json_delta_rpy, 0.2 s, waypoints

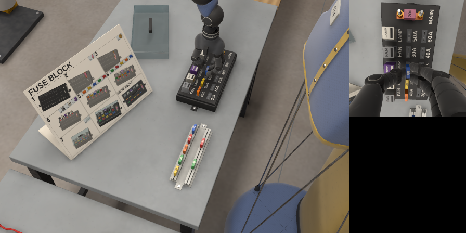R 442 -327 89, 0 0 -100, -96 28 0, 4, tips 0 -13 176, 15 12 178, -15 14 178. Base. Camera 462 738 1251, 6 -58 -81, -99 -10 0

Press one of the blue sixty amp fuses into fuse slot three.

{"arm": {"position": {"x": -0.1, "y": -0.2, "z": -0.3}, "rotation": {"roll": 0.1, "pitch": 0.1, "yaw": -0.5}, "grip": 0.00, "thumb": {"thumb_x": 0.0, "thumb_y": 11.7, "thumb_z": -4.8}, "index": {"index_x": 0.0, "index_y": -9.8, "index_z": -3.6}, "middle": {"middle_x": 0.0, "middle_y": -8.4, "middle_z": -3.5}}}
